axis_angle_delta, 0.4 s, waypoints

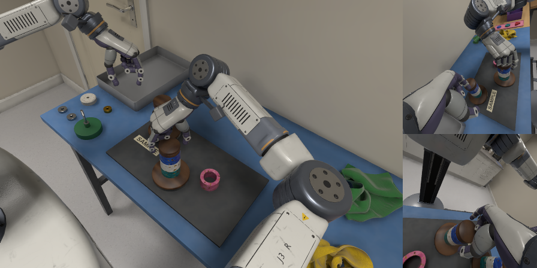R 415 94 153, 0 0 -100, -86 51 0, 49, tips 15 3 124, 15 91 125, 6 43 74, -10 40 66, -21 39 59. L 460 294 232, -17 -17 -97, -71 70 0, 30, tips 15 -16 124, 15 -78 125, 6 -44 74, -10 -40 66, -21 -39 59. Camera 119 -219 675, 54 39 -74, 63 -78 5

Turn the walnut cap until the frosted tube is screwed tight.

right position: 0.0 0.0 0.0; gripper: 3.8; thumb: 0.0 0.9 0.0; index: 0.0 -0.9 0.0; middle: 0.0 0.1 -0.1; ring: 0.0 0.0 -0.1; little: 0.0 0.1 -0.1
left gripper: 3.0; thumb: 0.0 0.0 0.0; index: 0.0 -0.1 0.0; middle: 0.0 0.0 0.0; ring: 0.0 0.0 0.0; little: 0.0 0.0 0.0
